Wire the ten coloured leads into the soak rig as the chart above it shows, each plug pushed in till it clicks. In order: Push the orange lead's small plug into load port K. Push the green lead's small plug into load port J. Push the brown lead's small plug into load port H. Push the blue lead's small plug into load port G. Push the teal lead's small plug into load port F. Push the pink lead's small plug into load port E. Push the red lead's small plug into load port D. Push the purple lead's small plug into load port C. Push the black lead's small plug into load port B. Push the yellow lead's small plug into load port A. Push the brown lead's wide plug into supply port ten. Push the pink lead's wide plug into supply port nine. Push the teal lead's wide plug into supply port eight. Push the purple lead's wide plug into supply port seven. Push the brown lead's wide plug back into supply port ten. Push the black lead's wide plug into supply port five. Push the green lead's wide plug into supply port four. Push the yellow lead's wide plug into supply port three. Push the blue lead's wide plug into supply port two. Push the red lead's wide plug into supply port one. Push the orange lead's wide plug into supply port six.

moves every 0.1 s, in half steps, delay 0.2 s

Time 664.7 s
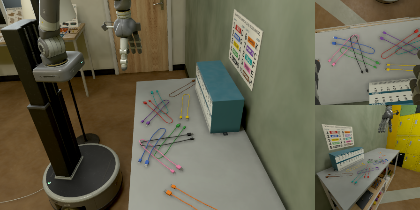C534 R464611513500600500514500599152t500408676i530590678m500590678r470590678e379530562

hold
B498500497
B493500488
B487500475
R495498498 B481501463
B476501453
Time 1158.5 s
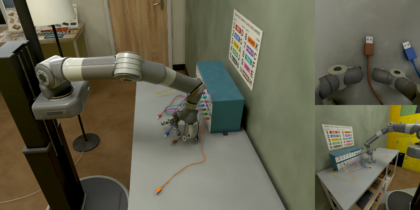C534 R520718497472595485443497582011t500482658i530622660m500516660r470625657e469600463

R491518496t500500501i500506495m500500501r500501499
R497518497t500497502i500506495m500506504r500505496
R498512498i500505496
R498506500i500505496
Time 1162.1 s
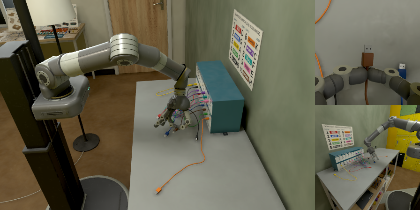C534 R517704498492590457414516548000t500488658i530612668m500509661r470610668e467585469

R500478510479470490500t500504498i500505496m500494497r500498501
R500478510481470490500r500500501e497480525
R502478508483470489500i500506496r500502499
R501480506483470487500m500494496
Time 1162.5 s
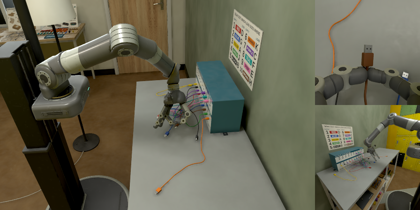C534 R518698500510582444407527523000t500488658i530612668m500509661r470609668e466579476

R500480508484470485500m500493496r500504497
R500480510484470485500t500505497i500501499m500492495r500507495e495482513
R502480508487470486500i500497502r500507495
R502482508489470486500t500506497i500495503m500491495r500501499
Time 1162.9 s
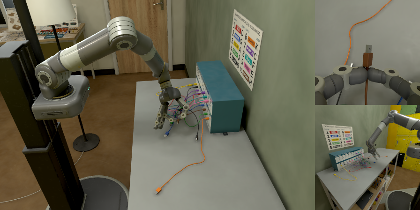C534 R519693501532573439408538497000t500488658i530617664m500509661r470610669e465574481

R502480508491468486500i500494504m500490494r500498501
R500480508491466486500t500506496i500493505r500497502e490488492
R501480506491466488500i500492505r500495503
R504480507494466489500t500503498i500496502m500494497
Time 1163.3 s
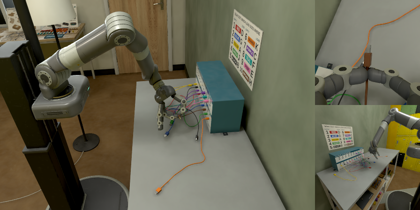C534 R520689503554563444416547472000t500488658i530611668m500509661r470613667e463570482

R504480507496466489500i500501499r500499500
R504480507496464491500t500504498i500505496m500494496
R506480507496464493500i500505497m500493496e481488461
R504482507494464493500t500505497m500492495e481490457
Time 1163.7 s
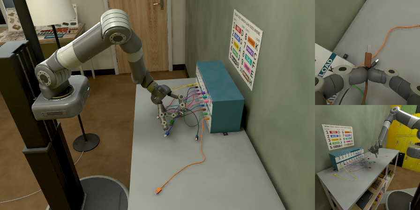C534 R521684506572555458431551449000t500488658i530607670m500509661r470609669e460567478

R504482507495464495500
R506482507495464497500t500506497m500491495r500501500
R508480509494462499500t500506496m500490494
R508482509492462502500t500507496m500489494
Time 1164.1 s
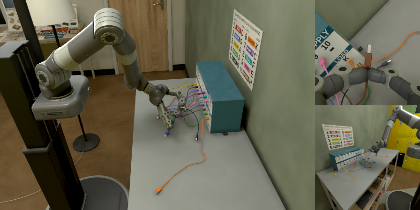C534 R522680508583550477450551430000t500488658i530611668m500508661r470610668e456563470

R508484509491464504500m500489493r500499500
R510484510487466507500i500499501m500488492
R511484512484468510500t500508495i500498501m500487492r500499501
R511486514481472514500r500498501
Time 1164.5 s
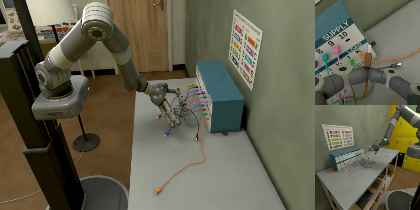C534 R524676511586551497470545416000t500488658i530611668m500508661r470610668e448557464

R511490512477476517500t500509494i500498501m500486491r500497502
R511492514475480518500i500498501m500485490
R514494515473484518500t500510494i500498501r500498501
R517498515472486520500i500497502m500484490r500497501
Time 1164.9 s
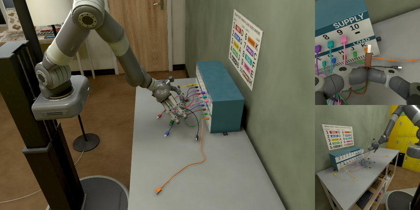C534 R526674514580560505485528405000t500488658i530609669m500508661r470608669e441548469

R525506513472488520500t500510493i500497502m500483489r500497502
R539518512471488518500t500511493i500497502m500482489r500498501
R551528509474490514500m500482488r500498501
R555536509480492511500t500512492i500497501m500481487r500497501
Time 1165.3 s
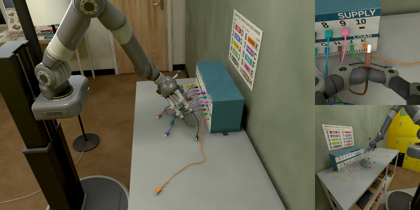C534 R531675516570571499493505400000t500489658i530605671m500508660r470605671e439542483

R550538504485496507500i500497501r500498501
R541532501491498504500t500513492i500497501m500480487r500498502e536534517
R529524500495498503500i500498501m500479486r500498502e528526504
R512512499t500513491i500498501m500478485r500497502e513512503
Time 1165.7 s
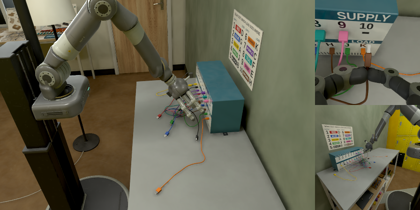C534 R542683518565576492498491400000t500489658i530602673m500508660r470602672e448548495

Rt500512492i500496502m500480487r500496502
Rt500509494i500494503m500485491r500496502
Rt500507496m500488493r500496502
Rr500496501
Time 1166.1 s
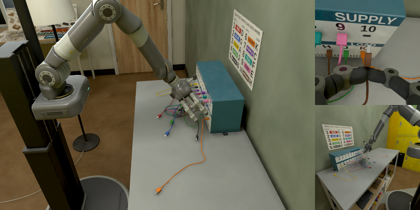C534 R545685518564576492499489401000t500489658i530598674m500508661r470599675e451552496

R499504494t500505497m500491495
R497508486t500504497m500493496
R496512480t500503498i500502499m500494497r500502499
R495512478i500506497m500495497r500507497
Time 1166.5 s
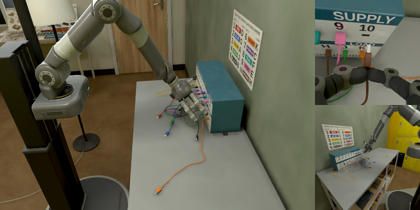C534 R545686517564576491499489401000t500488659i530595676m500508661r470594676e451552495

R493512479i500510495r500510495
R494512481i500510495r500510495
R496512480t500503498i500508496m500496497r500508496
R496512480t500502499i500509495m500497499r500509495
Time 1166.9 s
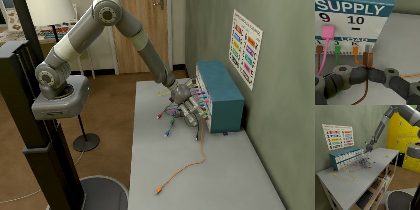C534 R543689512564576492499489401000t500488659i530602673m500508661r470602673e452553492

R497508486i500510494r500510494
R499504494i500509493r500509494
Ri500507495m500497498r500506495
Ri500505496r500505496
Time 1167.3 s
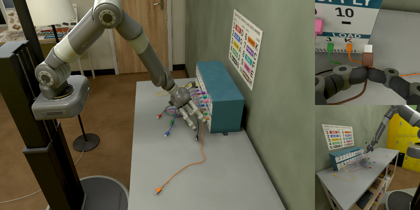C534 R543691509564576492499489401000t500488659i530613666m500508661r470614666e453554488

Rr500503497
hold
Ri500501499
R502488510504500499500t500504498i500498502m500494497r500498502
R505476525508500500500i500493505r500494505
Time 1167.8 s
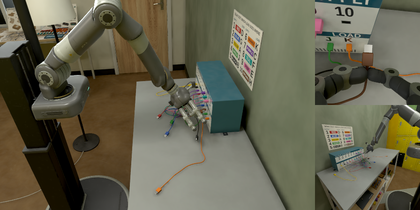C534 R543691509564576492499490401000t500488659i530619662m500509661r470619662e453554488

R512476534515500501500i500492506m500494496r500492506
R524488538518500500500r500492506
R530502524515500501500i500493505r500493505
R527510511508500500500i500494504r500494504
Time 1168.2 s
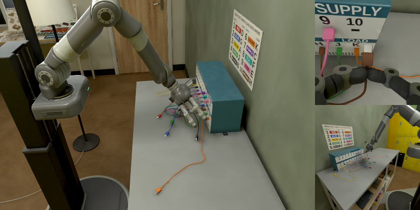C534 R544687514564577496499496400000t500488659i530614666m500508661r470614665e452552489

R515508505i500495503r500497502
Rr500498501
Ri500497501
Ri500497501r500498501
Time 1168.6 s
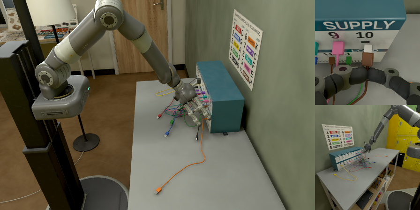C534 R550689518564577502499503400000t500488659i530607670m500508661r470607670e454556487

Ri500497501r500498501
R502500500508496498500r500498501
R502500498516492499500r500498501
R501502494522490497500t500504497i500500501m500493496r500497501
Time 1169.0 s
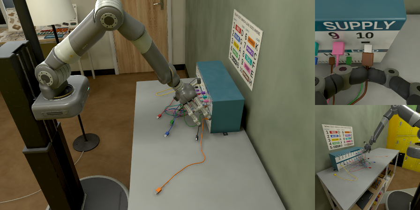C534 R550688518564577502499503400000t500488659i530603672m500508661r470605671e454556487

R499502496522490497500t500505497i500497502m500492496r500496502
R500500498522490497500i500495503m500491495r500495503
R500500498524488497500t500506496m500490494r500495503
R501500496518492496500t500507496i500496502m500489494r500495502
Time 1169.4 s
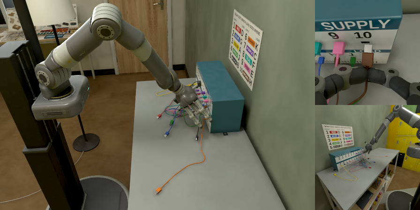C534 R550689517565575516505517402000t500488659i530602673m500508661r470602673e454561470

Ri500496501m500489493r500497501
Rt500506496i500497501m500491494r500497501
Rt500504497m500494496r500499500
Rt500504498i500503499m500494497r500502499
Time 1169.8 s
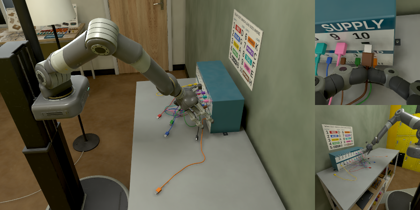C534 R550689517565571528511527404000t500489659i530596676m500508661r470596676e452568455

Ri500505498r500505498
Ri500505498r500506497
Ri500504498
Rr500503498
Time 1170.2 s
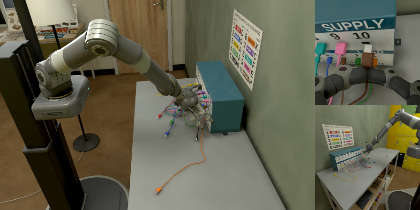C534 R550689517565571528511528405000t500488659i530598675m500509661r470597675e452568455

Ri500502499
R500500502504496501500
R505502505514490499500r500501500
R507504503514490499500t500504497m500493496
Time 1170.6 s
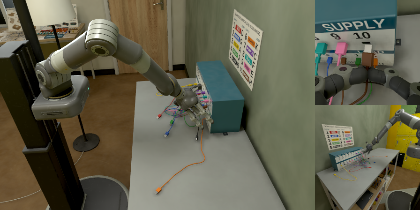C534 R550689517565571528511528405000t500488659i530601673m500509661r470601673e452568455

R506506501
R503506505i500499500m500494496r500498501
R503508505502500500500r500499500
R504504501
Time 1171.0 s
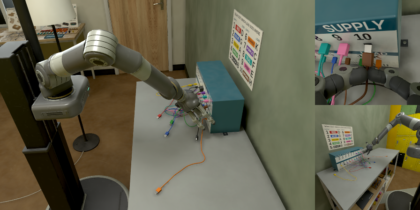C534 R551690518563568537516535408000t500488659i530602673m500509661r470603672e451575448

R503500497i500501500
R504496501r500501500
R504496501i500501500
R504496499498504498500
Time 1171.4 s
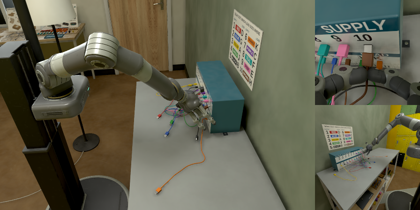C534 R552690519563568537516536408000t500489659i530602673m500509661r470601673e452576447

R502492498497508495500m500493497
R500490500496512493500
R500490500494514493500i500501499r500501499
R502488500494514493500i500502498r500503498
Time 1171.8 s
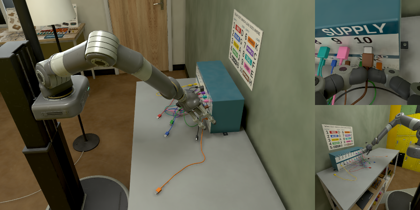C534 R552689519565567535514534407000t500489658i530603673m500509661r470602673e452575448

R504488501494514493500i500504498m500493496r500504498
R506488499494514493500i500505497r500505497
R507488496494514491500t500505497i500503499m500492495r500502499
R510490498496510493500i500499500m500491495r500499500
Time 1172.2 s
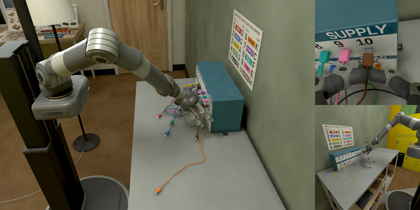C534 R552687519571565526506530405000t500488658i530605671m500509661r470605671e453574451

R508494498t500506497i500497502r500497502
Ri500496502m500490494r500496502
Rt500507496i500495503m500489493r500495503
R505496497i500495503m500488493r500494503
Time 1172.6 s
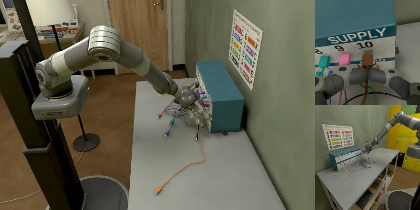C534 R552686519575563519501528404000t500488658i530606671m500509661r470606670e454573453

Ri500494503m500489494r500494503
R507496496t500505497m500491495r500494503
R512496497i500497501m500492495
R514496497t500504498i500497501m500493496r500498501
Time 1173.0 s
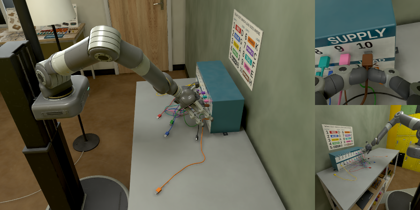C534 R552686519575563519501528404000t500488658i530600674m500509661r470599674e454573453

R516496497i500500499r500501499
R518496496i500503498m500494497r500504498
R520494496i500506497r500506497
R522494495t500503499i500507497r500507497
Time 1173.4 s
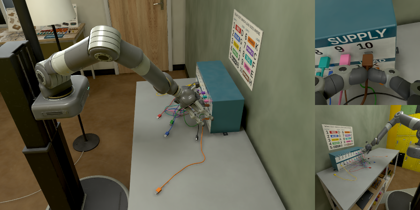C534 R553686519575563519501528404000t500488658i530596675m500509661r470596676e454573453

R523494495i500506497r500506497
R526494496i500505497m500494498r500505497
R526494496i500504498r500504497
R526494496i500504498r500504498
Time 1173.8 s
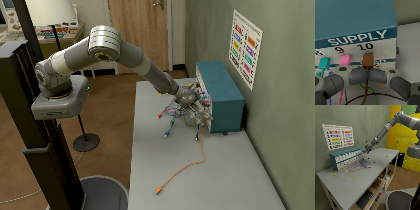C534 R553686519575563520501528404000t500489658i530603672m500509660r470603672e454573453

hold
Ri500502499r500502499
hold
Rr500501499
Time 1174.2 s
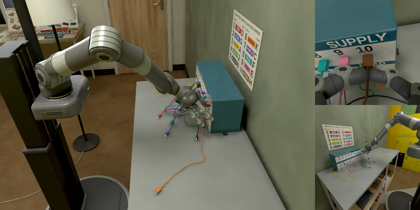C534 R554686519575563519501528404000t500489657i530608669m500510661r470609669e454573454

R514494497
R508496498m500494498
R502496500t500500499i500504497m500497498r500504497
R498498500t500496500i500510493m500502499r500510493
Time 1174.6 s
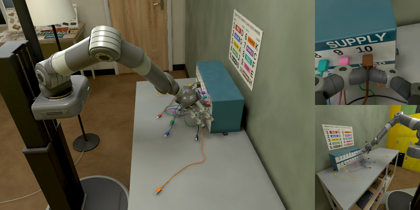C534 R554686519575563519501528404000t500489658i530610669m500510661r470610668e454573454

R496500501t500493500i500514489m500506499r500513490
R492500500t500493500i500511491m500506499r500511491
R480492500m500505499
R467482499498500502500
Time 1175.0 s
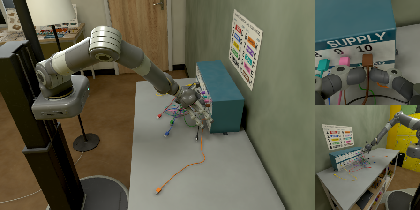C534 R554686519576563519501528404006t500484658i530621660m500514660r470620661e454573453

R458468497500498510500m500501500
R454460498500496518500
R465462499499496523500e460416550
R480468500499496525500e468424570
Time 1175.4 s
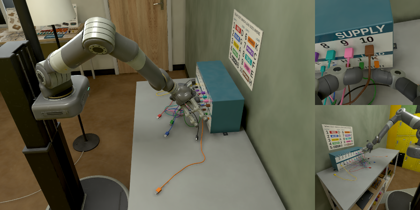C534 R546681518572566520500528404013t500481657i530624657m500517660r470625657e450566454

R486474501499496525500e472422600
R490476502500498520500e476430618
R494478501501500514500
R498480500501500512500
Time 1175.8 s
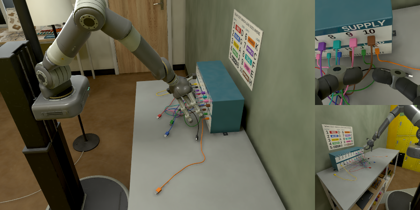C534 R540675518559578521498527404013t500481657i530624657m500517660r470625657e442549468

R498486498499500513500
R498484500498500511500
R497484503498500511500
R495486497499502515500
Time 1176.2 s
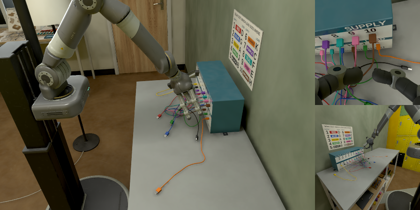C534 R540671518552583522496528404013t500481657i530624657m500517660r470625657e439541490

R493484495501506522500e493498563
R486482493500512531500e496502558
R483484487501518533500
R483492485500522531500
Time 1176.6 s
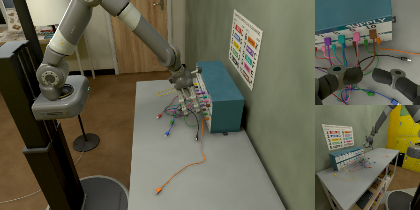C534 R538667518541589521489528405013t500481657i530624657m500517660r470625657e437539504

R484498485502526528500
R484504485504526526500
R482508483505528523500
R482508483507528521500
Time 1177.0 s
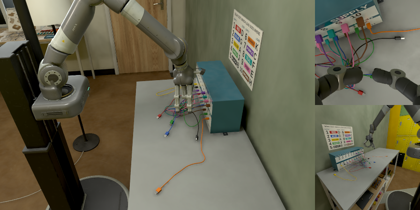C534 R534665515524596517466525409013t500481657i530624657m500517660r470625657e437541513

R484510483509528521500
R486510485509530521500
R486512483510530518500
R486512485510530516500
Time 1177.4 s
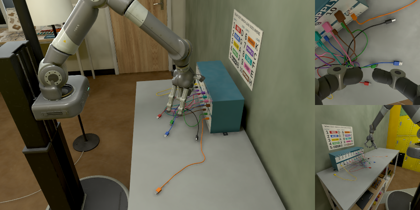C534 R530667512512597519443522421013t500481657i530624657m500517660r470625657e441544515

R488514484510530516500
R491516486511530514500
R495518485511532512500
R496520482511532512500
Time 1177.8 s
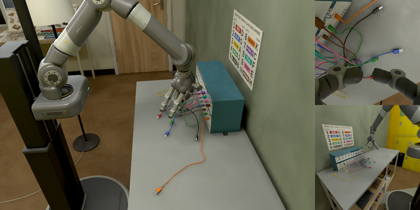C534 R527670508505597524423519439013t500481657i530624657m500517660r470625657e444547514

R499522484511532512500
R501524484510534510500
R503526485510534508500
R505528487510534506500
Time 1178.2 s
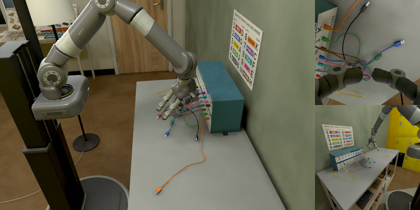C534 R526675505503595531409515462013t500481657i530624657m500517660r470625657e449550512

R511530485508534507500
R514534487506534507500
R519538492503534505500
R525544495499534506500
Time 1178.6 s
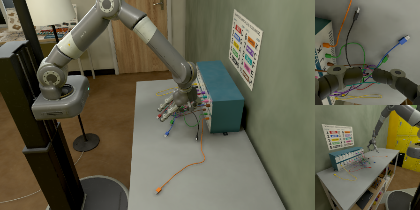C534 R528681502506593536401511489013t500481657i530624657m500517660r470625657e453554510

R535552499491532508500
R544560505484530510500
R548566512480524511500
R545572517477518509500
